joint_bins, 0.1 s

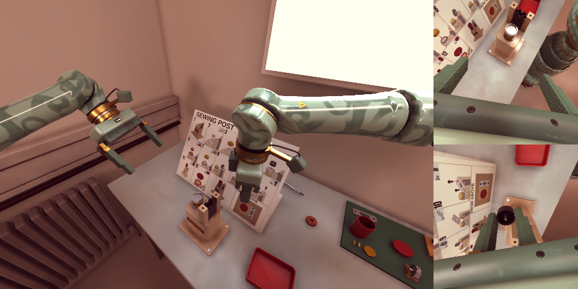R joints 112 24 -96 109 -112 104 -26, 429 -62 210, 0 -1 -100, -97 23 0, 27. L joints 95 52 -75 86 159 -108 -36, 505 209 260, -19 -62 -76, -96 29 0, 110. Torso joints 292. Base. Camera 172 3 543, 81 3 -59, 3 -100 0

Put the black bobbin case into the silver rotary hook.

128 113 129 113 129 129 128 0 128 128 128 128 128 128 128 255 128 128 128 128
